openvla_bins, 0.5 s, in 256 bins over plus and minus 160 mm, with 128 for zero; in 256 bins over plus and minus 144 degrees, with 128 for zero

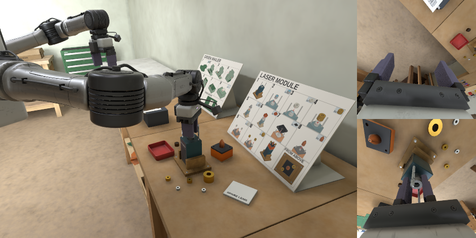R 40 41 792, 6 91 40, -41 39 -82, 25. L -314 -236 988, 6 91 40, 77 21 -60, 94. Base. Camera 495, -6 -91 -40

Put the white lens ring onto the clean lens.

128 129 129 128 128 128 109 128 128 128 128 128 128 255 128 128 128
